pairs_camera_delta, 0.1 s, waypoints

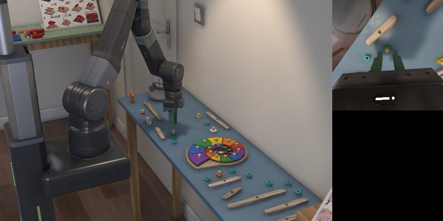R 29 51 2015, 2 90 44, 31 -42 85, 26. Base. Camera 981, -2 -90 -44

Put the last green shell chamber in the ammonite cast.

position x=+0 y=+25 z=+12 rotation rx=-0.2 ry=-0.1 rz=-0.1 | base forward=+0 left=-1 turn_left=+0.0
